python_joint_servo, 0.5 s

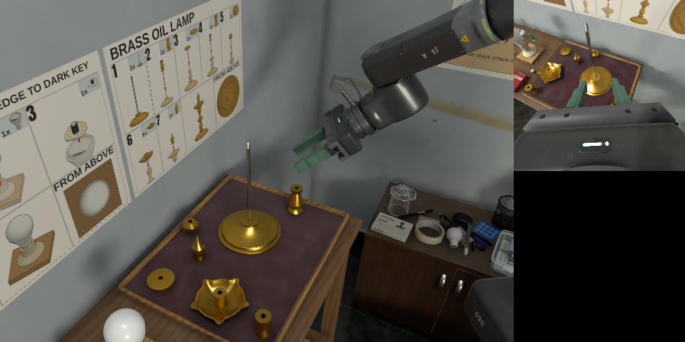R joints 53 29 97 71 35 78, 451 -353 200, 76 -12 -63, -13 -99 3, 46. Torso joints 415. Camera 615 351 693, -9 -80 -59, -99 11 0
arm.servo_j([0.922, 0.514, 1.689, 1.247, 0.602, 1.369])
arm.gripper.move(0.046)
torso.move(0.415)

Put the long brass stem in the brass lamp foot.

arm.servo_j([0.943, 0.658, 1.653, 1.178, 0.441, 1.524])
